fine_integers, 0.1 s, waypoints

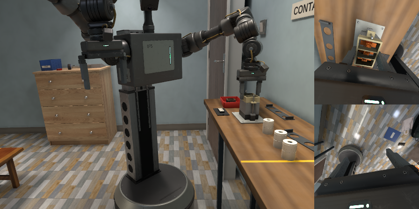R 447 -473 1064, 0 0 -100, 0 -100 0, 110. L 577 146 923, 0 0 -100, -68 -73 0, 57. Base. Camera 1037 -747 1160, -76 60 -27, 63 78 -5
44721,-47254,106429,-31406,4,-4,11000,57731,14583,92333,-29222,11521,28,5692,0,0,0

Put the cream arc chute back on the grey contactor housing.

44764,-47233,106412,-31409,3,4,11000,57756,14587,92250,-29232,11523,-14,7392,11,-1,-9
